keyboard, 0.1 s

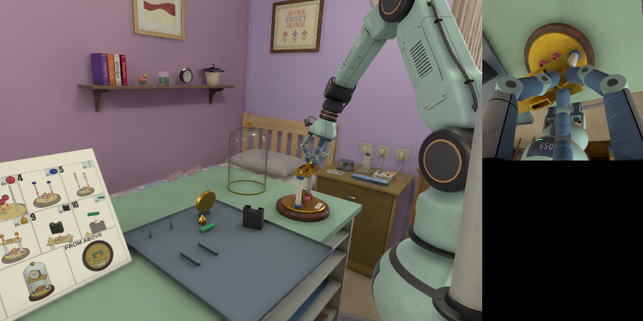R 261 276 1006, -24 97 2, 97 24 -3, 12, tips 0 -12 145, 14 3 145, -12 8 144. Base. Camera 1298, 1 27 96, 100 -3 0

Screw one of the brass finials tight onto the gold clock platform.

> a1 r2 w1 x1 thumb 1 0 0
